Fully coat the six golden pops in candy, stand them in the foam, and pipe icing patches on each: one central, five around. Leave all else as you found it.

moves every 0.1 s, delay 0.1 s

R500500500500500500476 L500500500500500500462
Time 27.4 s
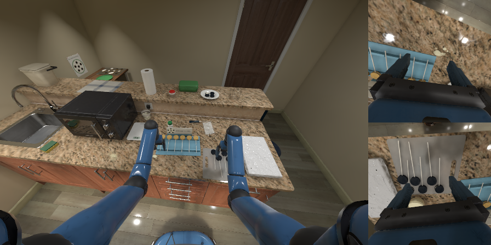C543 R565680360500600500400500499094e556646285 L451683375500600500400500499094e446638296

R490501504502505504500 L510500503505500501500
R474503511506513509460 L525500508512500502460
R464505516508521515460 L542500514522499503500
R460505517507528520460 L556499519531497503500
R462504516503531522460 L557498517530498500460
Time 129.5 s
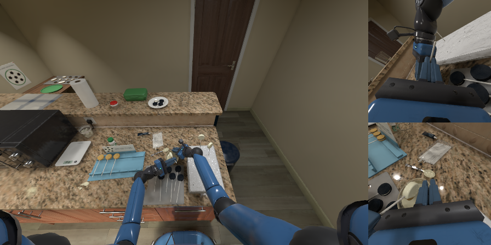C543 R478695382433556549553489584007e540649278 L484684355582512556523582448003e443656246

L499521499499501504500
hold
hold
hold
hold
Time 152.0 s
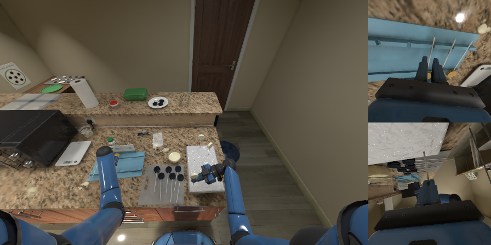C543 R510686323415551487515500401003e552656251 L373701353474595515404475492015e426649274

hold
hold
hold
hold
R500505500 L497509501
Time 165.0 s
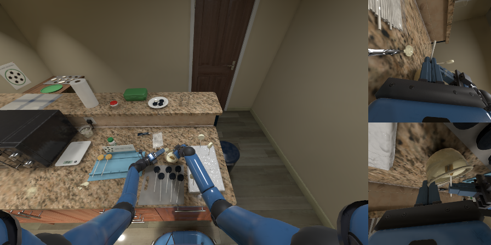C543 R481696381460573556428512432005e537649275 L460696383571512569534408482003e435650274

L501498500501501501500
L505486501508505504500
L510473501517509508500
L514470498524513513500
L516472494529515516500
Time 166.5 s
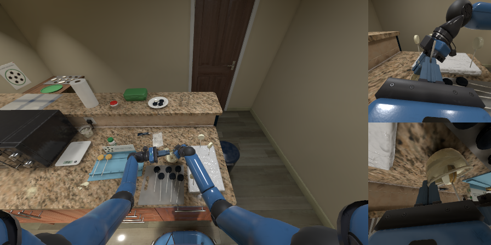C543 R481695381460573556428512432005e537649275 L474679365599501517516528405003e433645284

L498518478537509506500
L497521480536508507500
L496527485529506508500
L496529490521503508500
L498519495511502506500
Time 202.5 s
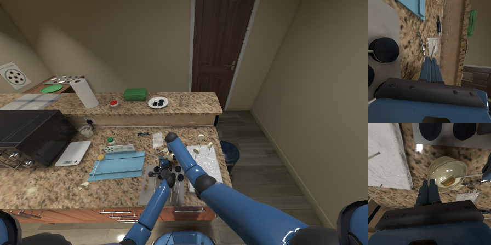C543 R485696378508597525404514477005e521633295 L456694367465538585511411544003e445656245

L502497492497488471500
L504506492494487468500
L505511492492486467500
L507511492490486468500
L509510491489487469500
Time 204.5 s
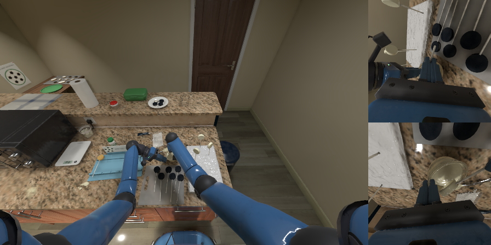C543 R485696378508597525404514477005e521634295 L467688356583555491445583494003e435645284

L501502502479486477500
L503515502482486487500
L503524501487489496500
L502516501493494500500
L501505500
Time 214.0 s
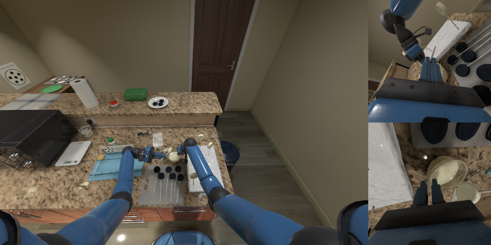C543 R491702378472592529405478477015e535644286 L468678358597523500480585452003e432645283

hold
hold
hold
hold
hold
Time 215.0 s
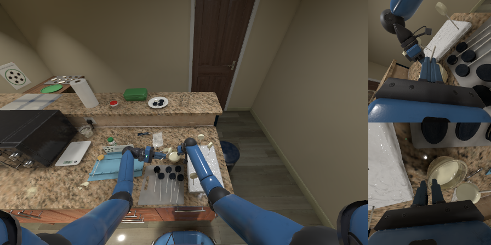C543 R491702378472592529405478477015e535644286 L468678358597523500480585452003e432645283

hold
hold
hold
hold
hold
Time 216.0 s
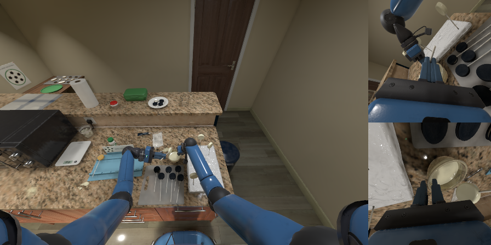C543 R491702378472592529405478477015e535644286 L468678358597523500480585452003e432645283

hold
hold
hold
hold
hold
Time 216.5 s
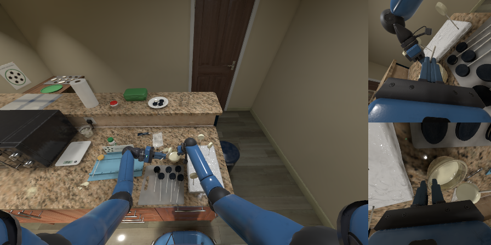C543 R491702378472592529405478477015e535644286 L468678358597523500480585452003e432645283

hold
hold
hold
hold
hold
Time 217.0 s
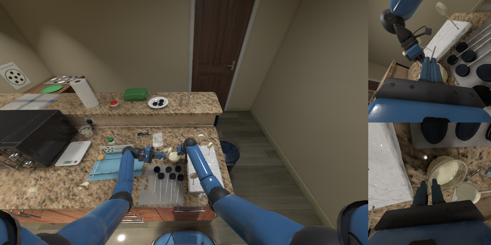C543 R491702378472592529405478477015e535644286 L468678358597523500480585452003e432645283

R500498500
R501487500501501502500
R501473500499502503500 L500499499501500500500
R501461497489507506500 L500497496508501496500
R498454493477512509485 L502497493515502492500
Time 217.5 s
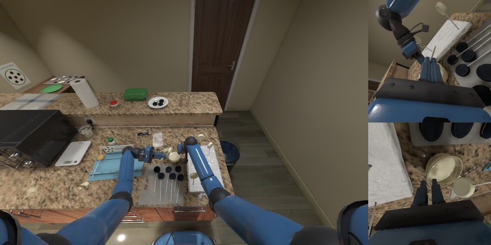C543 R491696378470591529405476479015e536644285 L468678358597523500480586453003e432646283

R492452489469513509500 L505502491520501489500
R485456484465511509500 L508507490523501488500
R476468477463508507500 L511508491523500488500
R471482473464506503500 L513507493520499489500
R476499478472506497500 L509505495512499494500
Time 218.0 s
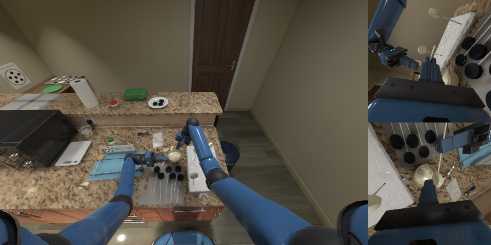C543 R483673369457588480410461521000e531627306 L472680353600500503500600491003e433647281

R487512486481507493500
R494511492490504495500
R499504497497501498515
hold
hold
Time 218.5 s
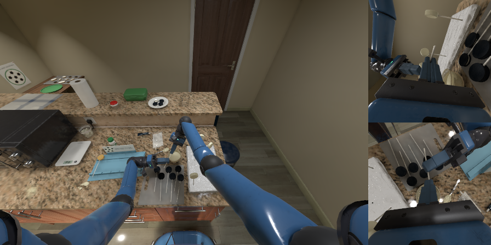C543 R478676364461584461410474535000e527621311 L474681352600497504503600498003e433647281

hold
hold
hold
hold
hold
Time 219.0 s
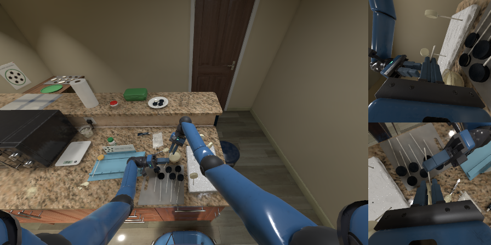C543 R478676364461584462410474535015e527621311 L474681352600497504503600498003e433647281

hold
hold
hold
hold
hold
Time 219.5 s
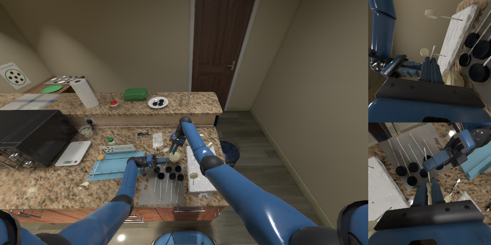C543 R478676364461584462410474535015e527621311 L474681352600497504503600498003e433647281

hold
R497507496
R493514493
R491517491
R492515492
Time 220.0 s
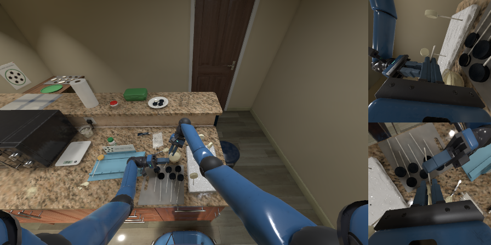C543 R476679362461584461410474535015e526622310 L474681352600497504503600498003e433647281

R495509495
R499503499
R501500500500501500500
R501499500500501500491
hold
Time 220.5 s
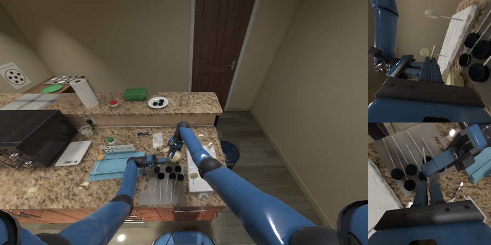C543 R474684360461584462410474536015e526623309 L474681352600497504503600498003e433647281

hold
hold
hold
hold
R500500500
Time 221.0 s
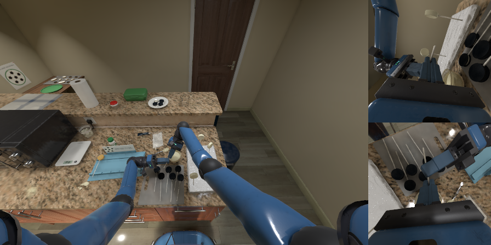C543 R474684360461584462410474536003e526623309 L474681352600497504503600498003e433647281

hold
hold
L500499500501500500512
hold
hold
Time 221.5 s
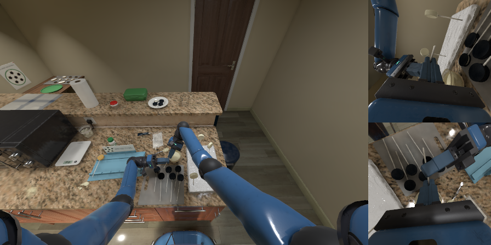C543 R474684360461584462410474536003e526623309 L474681352600497504503600499003e433647281

hold
hold
hold
L493500499500499500500
L480501500501495500500
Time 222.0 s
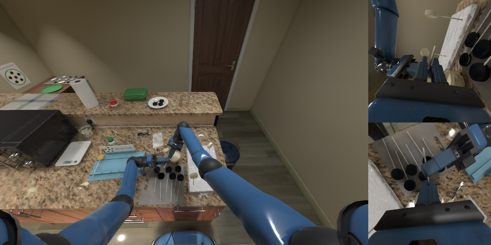C543 R474684360461584462410474536003e526623309 L474681352600497504503600499015e433647281

L464503500504491503500
L452505500507489508500
R503493498501495505500 L444507500509488513500
R510482496503487513500 L440509500509488518500
R517478496508483519500 L438511499508489521485
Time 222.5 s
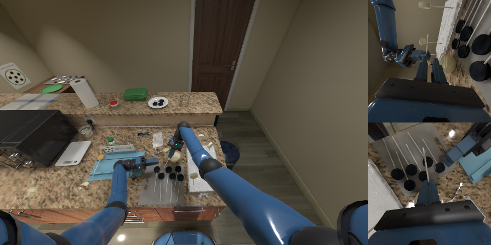C543 R475683360459583461410471533003e527623308 L453683353598507520491599508015e428649274

R522482497514482523500 L438511499507490523500
R524487497520483523500 L437512499505491526500
R524489498525484521500 L436513498503493528500
R524490497527484519500 L434513498501494528500
R524491497527483517500 L433513498499495528500
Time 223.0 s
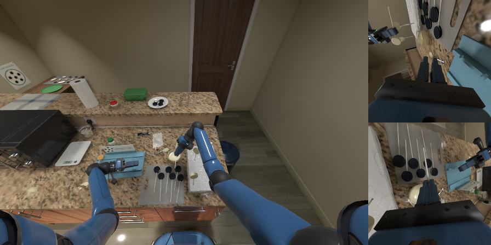C543 R487673358439574472427434484003e540639296 L414690352578548540443581514000e419649269

R525492497527482516500 L433512497498495529500
R527493497527481515500 L432512498498494530500
R528494497528481514500 L432511498497493530515
R528494496528481513500 L432510497497493529500
R529494496529481512500 L432509496497493527500
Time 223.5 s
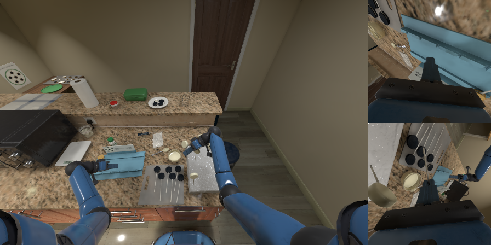C543 R502669357426566486462441429003e550646286 L377697351537581545408540503000e413646270

R530495496530482511500 L432508496496494525500
R532500495530483510500 L438507497495495521500
R535504495530483510500 L447506498496495517500
R534513495526484509500 L464504498498496512500
R528524495520485508500 L485501499
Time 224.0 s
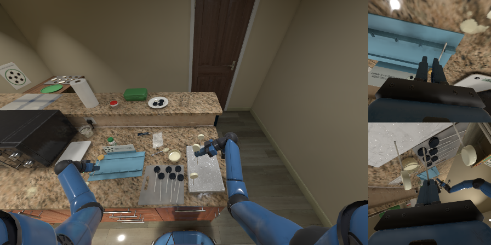C543 R520669354417556494499487401003e557649279 L345701349500591541400503492015e406642273

R519528495512488506500
R509526497503493503500
R502518498498496501500 L500500501
hold
R499501500
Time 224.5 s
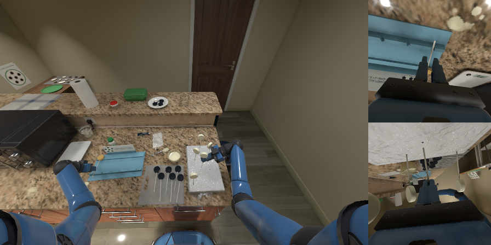C543 R527681352414550487515500401003e559647282 L342701349496591541400500491015e405642273

hold
hold
hold
hold
hold
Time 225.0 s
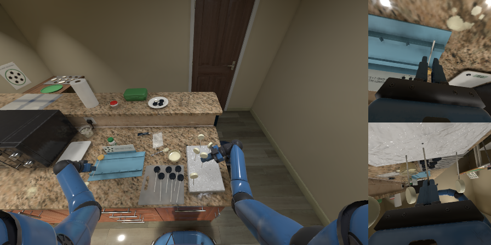C543 R527681352414550487515500401003e559647282 L343701349497591541400500491015e405642274

hold
R501502500
R502504500
R502504500
R501503500
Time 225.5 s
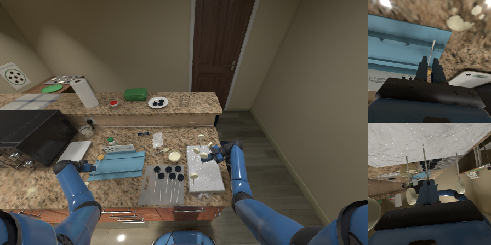C543 R527682352414550487515500401003e560647282 L343701349497591541400500491015e406642274

R500502500
R499501500
R498501499
R498502499
R499502500
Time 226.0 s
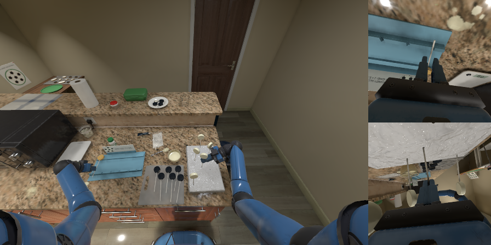C543 R527684352414550487515500401003e560647282 L343701349497591541400500491015e406642273

R500503500
R501504500
R501506500
hold
hold
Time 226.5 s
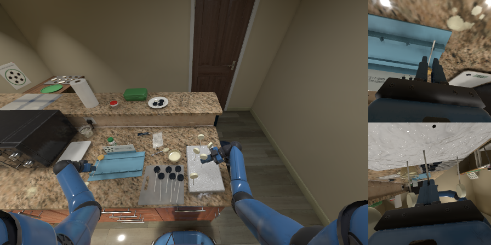C543 R527686352414550487515500401003e560647282 L343701349497591541400500491015e405642273

hold
hold
hold
hold
hold
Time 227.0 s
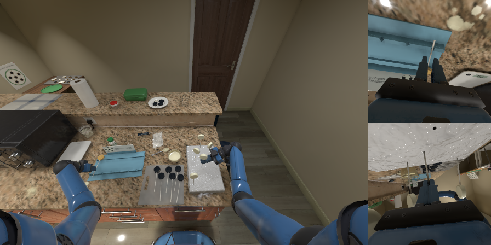C543 R527686352414550487515500401003e560647282 L343701349497591541400500491015e406642273

R500505500 L499509503
R500510500 L498518506
R500509502497500501500 L499520507
R500506504495500501500 L499517507500499500500
R500503503496500500500 L499510504
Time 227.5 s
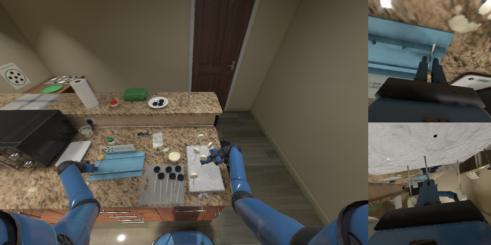C543 R527689353414549486515497401003e560645285 L342708352497591541400500491015e403639277

hold
L500499499
R501500499501500500512 L501499499500500500491
hold
L500500500
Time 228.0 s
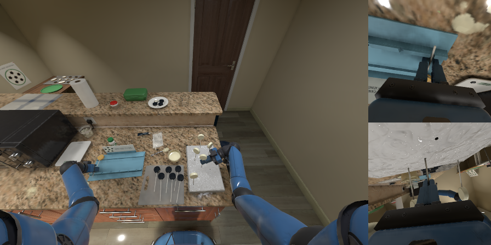C543 R527690353414549485515496401003e560645286 L342710352496591541400500491015e403639277

hold
hold
hold
hold
hold
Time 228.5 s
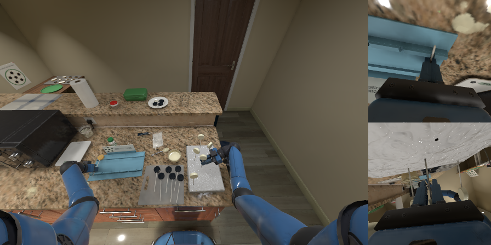C543 R527690353414549485515496401015e560645286 L342710352496591541400500491003e403639277

hold
R510495503502503500500 L500492498500501500500
R523489506504506500500 L500483497501501501500
R533483510503511497500 L502473495502502503500
R537476515502515494500 L507468494502503506500
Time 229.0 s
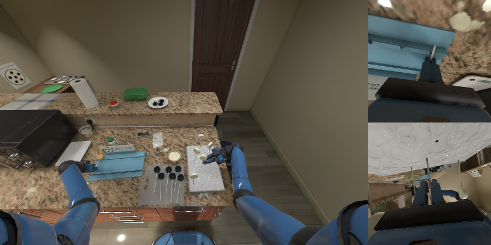C543 R534687355414550492508499400015e563646283 L342705351496591542400499492003e406641274

R528466523501516490500 L520469495501504510500
R512459529499515488500 L535473496499506514500
R486460529496513488500 L549481499496507518500
R464466524493512489500 L557487501493508520500
R452473519490512490500 L561492502492510521500
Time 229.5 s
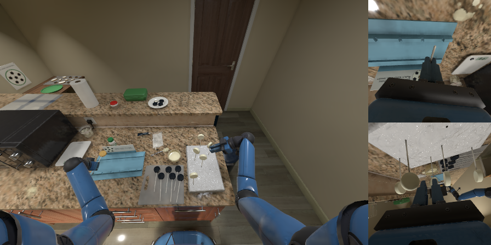C543 R538668369426566513480497402015e560645286 L359691349477589540403474503003e426652264

R447478514488514491500 L562494502492511521500
R444483511487515492500 L562495502493511522500
R445489509485516492500 L562495503493513522500
R447503507481518490500 L563496504494514522500
R451518506477519487500 L563496505496515522500
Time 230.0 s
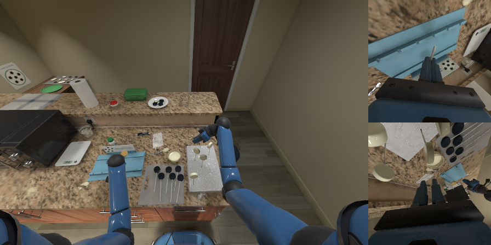C543 R509659376443581512452479415015e546639296 L394687350450579537425440528003e441656251

R462532504476519485500 L563495506498517522500
R474542502477520484500 L563495506499518521500
R485550501481522484500 L564495506501518520500
R493553500487522484500 L565495507503519519500
R498549500494519488500 L567494507504519516500
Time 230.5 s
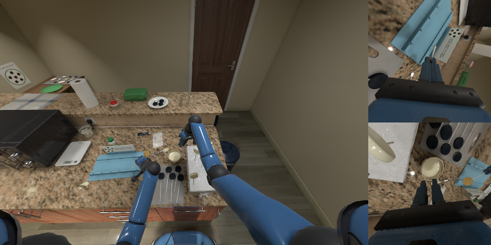C543 R493678378467594493421468448015e534630305 L425685352437558551463419545003e444656244

R501540501500515492500 L566495507505519514500
R502523500502509496500 L559496506505517511500
R501508500 L548497505504513507500
L527498503502508504500
R501500500500500500500 L508500501
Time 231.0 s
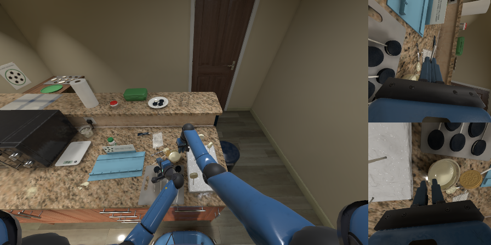C543 R492695378478598495407478469015e530628306 L459682355446536576500410543003e446656245

hold
hold
hold
R500499500
hold
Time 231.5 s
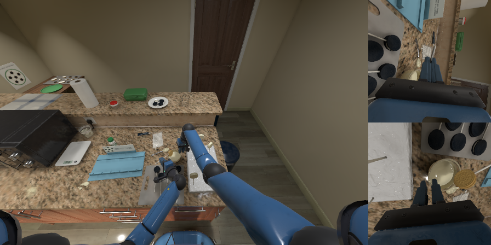C543 R493695378479598495407478469015e530628306 L460682355446536576500410543003e446656245

R500499501
hold
L500500500
hold
hold
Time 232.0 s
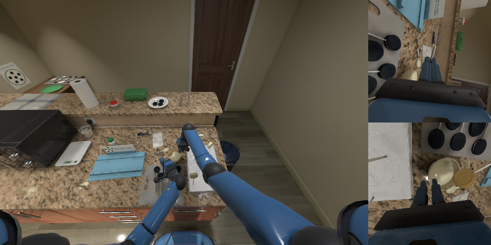C543 R492695378478598495407478469015e530628306 L460682356446536576500410543003e446656245

hold
hold
R498507500
R496515500
R496518499
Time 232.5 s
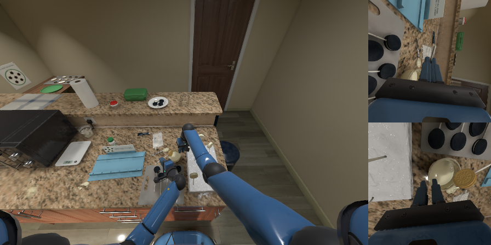C543 R492696378478598495407478469015e530627306 L460682356446536576500410543003e446656245

R496516499
R498509499
hold
hold
R500499500500500500485
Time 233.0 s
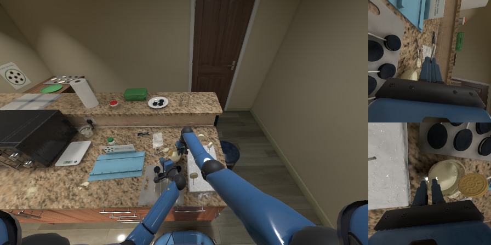C543 R491702378478598495407478469015e529625308 L460682356446536576500410543003e446656245

R500500500
hold
hold
hold
hold
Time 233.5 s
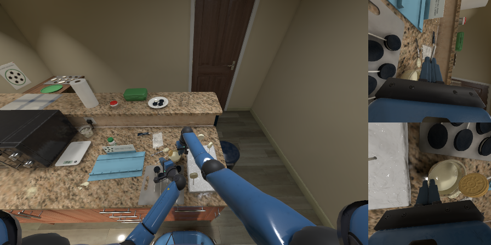C543 R491702378479598495407478469005e528625308 L460682356446536576500410543003e446656245

hold
hold
hold
R499498499502500498500
R498496499504500496500
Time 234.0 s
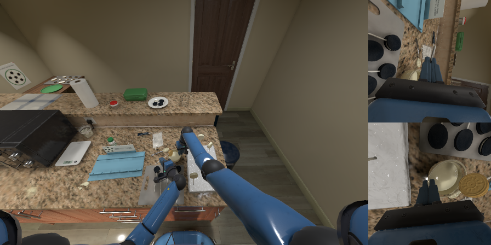C543 R491702378479598495407479469005e528626307 L460682356446536576500410543003e446656245

R497493497505500494500
R495491496507500492500
R494491496508500490500
R494490495509500489500
R494490495509500490500
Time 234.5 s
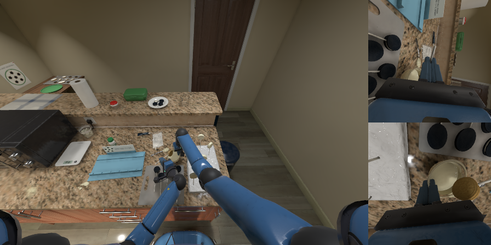C543 R488699376495600507405498468005e524632299 L460682356446536576500410543003e446656245

R495492495508500491500
R496494496506500492500
R496496497504500494500
R497496499
R499497500501500500500
